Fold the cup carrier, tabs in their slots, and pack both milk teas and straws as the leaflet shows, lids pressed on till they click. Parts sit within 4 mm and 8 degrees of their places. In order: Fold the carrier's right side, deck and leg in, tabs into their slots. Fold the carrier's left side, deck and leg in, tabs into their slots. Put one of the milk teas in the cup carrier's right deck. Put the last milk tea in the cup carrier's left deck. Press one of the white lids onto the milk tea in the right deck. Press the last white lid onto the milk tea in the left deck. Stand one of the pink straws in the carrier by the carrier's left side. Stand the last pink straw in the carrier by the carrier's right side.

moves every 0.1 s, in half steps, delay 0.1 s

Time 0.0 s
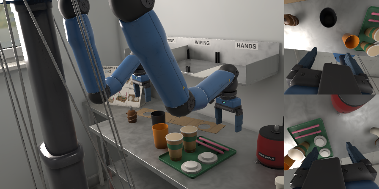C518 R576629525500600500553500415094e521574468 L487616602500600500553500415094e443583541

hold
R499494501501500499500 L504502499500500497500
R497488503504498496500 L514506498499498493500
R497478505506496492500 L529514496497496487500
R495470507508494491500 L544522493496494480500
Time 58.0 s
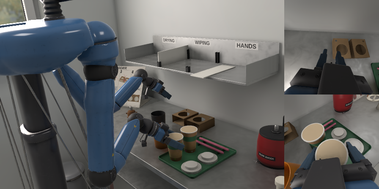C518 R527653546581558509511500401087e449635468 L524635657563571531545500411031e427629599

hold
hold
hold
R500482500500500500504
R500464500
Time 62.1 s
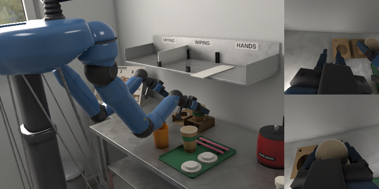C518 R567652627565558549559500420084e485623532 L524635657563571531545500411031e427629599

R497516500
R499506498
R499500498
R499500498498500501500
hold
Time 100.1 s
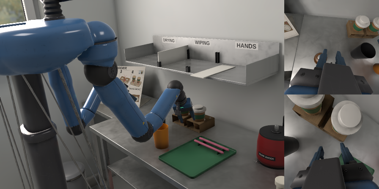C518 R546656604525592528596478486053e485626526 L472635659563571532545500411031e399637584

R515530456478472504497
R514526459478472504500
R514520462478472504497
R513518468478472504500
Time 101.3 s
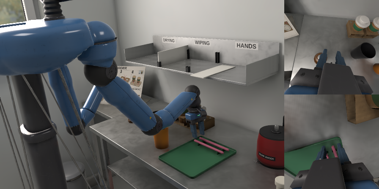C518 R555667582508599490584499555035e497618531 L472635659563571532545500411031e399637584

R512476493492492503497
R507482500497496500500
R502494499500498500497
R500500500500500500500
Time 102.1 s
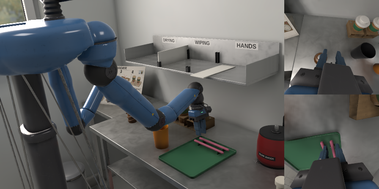C518 R557663581506599485580504559019e499616532 L472635659563571532545500411031e399637584

R497528502504500495500
R497530502
R498524501502502499500
R500518500
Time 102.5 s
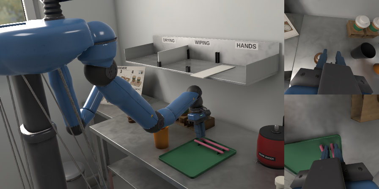C518 R557669582509599487581501559018e497618531 L472635659563571532545500411031e399637584

R500514500
R500512500
R499510498
R500506500
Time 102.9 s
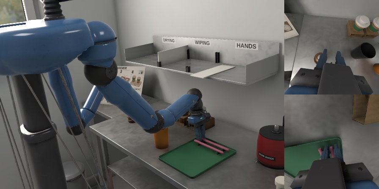C518 R557672582509599487581500559018e497618531 L472635659563571532545500411031e399637584

hold
hold
R500498500500498500489
hold
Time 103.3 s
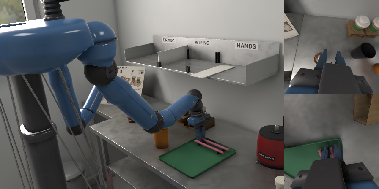C518 R557672582509599487581500559018e497618531 L472635659563571532545500411031e399637584

hold
hold
hold
hold
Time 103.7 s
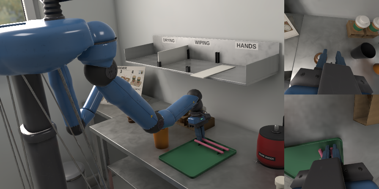C518 R557672582509599487581501559011e497618531 L472635659563571532545500411031e399637584

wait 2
R499480498 L517502510497494502500
R499460498 L537506522495488506500
R500454500 L557512532492480509500
R501462502500502497500 L573516540491474512500
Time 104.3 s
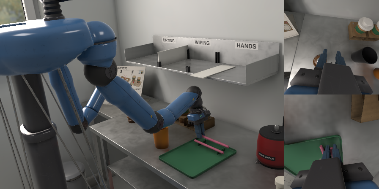C518 R557665581509599487580500559011e497618531 L479637663557575534553499415031e404636590

R502488503506502491500 L582516546490470513500
R502516506511502484500 L583516547488470514500
R503516510521506484500 L581516544490470513500
R504500515529506485500 L576514540491472512500
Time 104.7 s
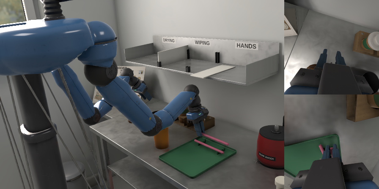C518 R557666583518598496582487557011e493622528 L498641673541583539570499429031e422629602

R502484516534506489500 L559506531493478510500
R500472520537506492500 L538498521493486508500
R501462522536506495500 L518496511
R503458520538504497500 L504498505500498500500
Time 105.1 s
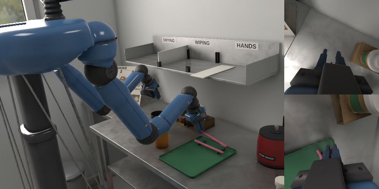C518 R558660587525595521583468546011e489626521 L507642678531587539578500437031e432623609

R504456522539502498500
R505454524537502499500 L499498498
R507454525537502499500
R509454526537502499500
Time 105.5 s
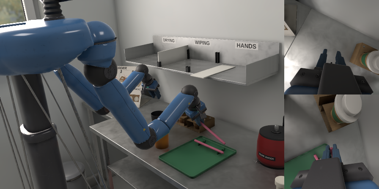C518 R559650593527585546583456534011e487629516 L507641678531586539578500438031e432623608

R512454529538502501500
R516454531537502502500
R518454534537500502500
R521456537538500501500
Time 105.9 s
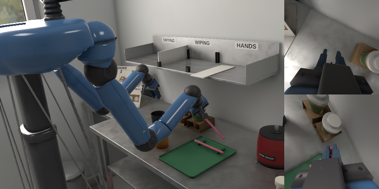C518 R562640599526569567584449520011e488629514 L507641678531586539578500438031e432623608

R524458542540500503500
R523458547538500504500
R524460555536500505500
R523460563536502508500
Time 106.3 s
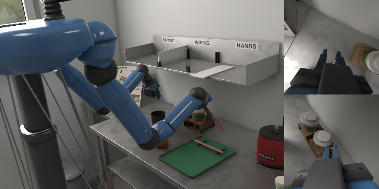C518 R568631610524548584585448505011e492627515 L507642678531586539578500438031e432623608

R514462575536502511500
R504462585536502511500
R493464593534504515500
R482466602529504518500
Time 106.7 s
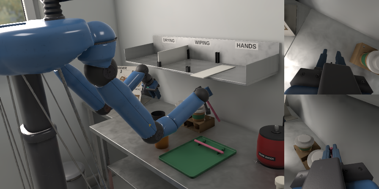C518 R569623628523526594590457490011e496623522 L507642678531586539578500438031e432623608

R471468605527504522500
R464472602524504525500
R459480591519502528500
R456486584514500532500
